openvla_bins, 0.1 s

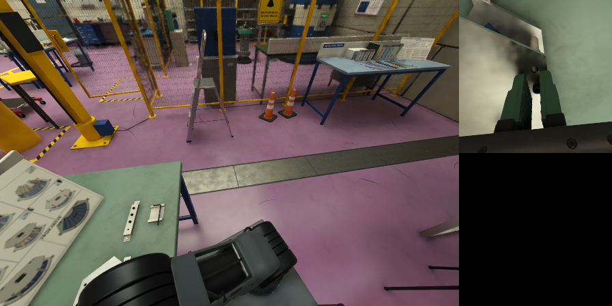R -383 515 293, -1 71 71, -98 14 -15, 13. Base. Camera 674, 0 -71 -71

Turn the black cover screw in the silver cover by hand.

127 125 131 128 128 128 34 128 128 128
